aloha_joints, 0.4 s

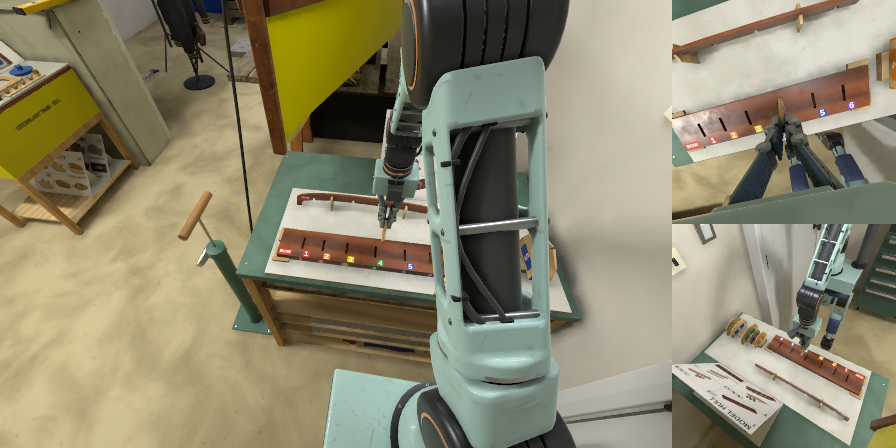R joints -24 35 -17 106 15 41 -2, 500 88 169, 0 0 -100, 1 -100 0, 5. Torso joints 423. Base. Head 9 52. Camera -5 147 772, 61 10 -78, 15 -99 0
[-0.424, 0.613, -0.301, 1.858, 0.259, 0.710, -0.030, 0.04, 0.423, 0.000, 0.000, 0.000, 0.154, 0.900]

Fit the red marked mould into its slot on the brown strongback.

[-0.593, 0.672, -0.277, 1.786, 0.265, 0.718, 0.168, 0.00, 0.423, 0.000, 0.000, 0.000, 0.154, 0.898]
